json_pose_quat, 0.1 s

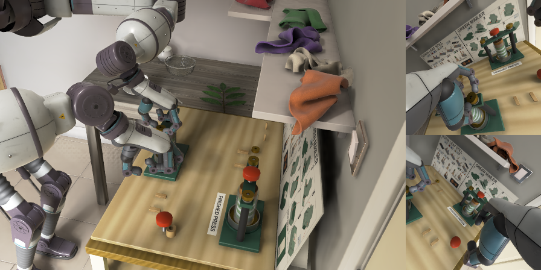R 687 -276 231, 2 1 -100, 93 37 2, 29, tips 24 24 134, 25 92 135, 8 54 93. L 624 -36 190, 2 2 -100, -96 -29 -2, 5, tips 9 -40 133, 41 -74 135, 9 -55 87. Base. Camera 936 -907 841, -16 80 -58, 97 24 6
{"right": {"position": [0.687, -0.276, 0.231], "rotation": [0.005, 0.562, 0.827, 0.010], "gripper": 0.029, "thumb": [0.024, 0.024, 0.134], "index": [0.025, 0.092, 0.135], "middle": [0.008, 0.054, 0.093]}, "left": {"position": [0.624, -0.036, 0.190], "rotation": [0.012, -0.802, 0.597, 0.000], "gripper": 0.005, "thumb": [0.009, -0.040, 0.133], "index": [0.041, -0.074, 0.135], "middle": [0.009, -0.055, 0.087]}, "base": [0.000, 0.000, 0.000]}

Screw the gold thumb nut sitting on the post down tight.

{"left": {"position": [0.625, -0.035, 0.189], "rotation": [0.011, -0.802, 0.597, 0.000], "gripper": 0.012, "thumb": [0.013, -0.035, 0.133], "index": [0.038, -0.080, 0.135], "middle": [0.009, -0.055, 0.086]}}
